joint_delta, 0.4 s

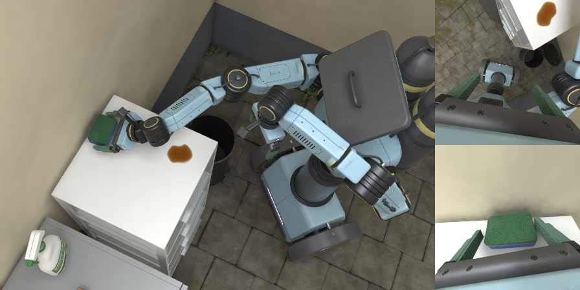R joints 97 10 -97 33 -134 64 68, 771 -281 909, 70 -48 -53, -56 -83 1, 110. L joints 150 -2 -115 66 -26 98 -122, 355 -38 1095, 0 0 -100, 0 -100 0, 110. Torso joints 64. Camera 741 375 2312, -20 -33 -92, -94 35 8

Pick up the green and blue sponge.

R493492500477501484492500
